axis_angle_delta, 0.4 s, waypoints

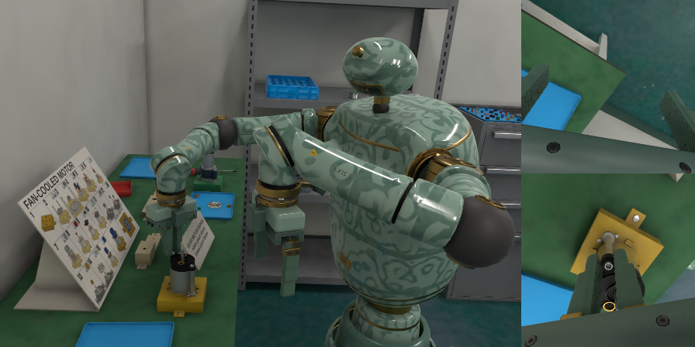R 581 -92 119, 0 0 -100, -93 -37 0, 14. L 480 287 269, 0 0 -100, 0 100 0, 110. Base. Camera 749 907 672, -34 -88 -33, -94 34 5

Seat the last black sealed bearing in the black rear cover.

right position: 0.0 0.1 3.8; rotation: -0.15 -0.53 0.83 0.1
left position: 0.0 0.0 0.0
base: 0.0 0.0 0.0
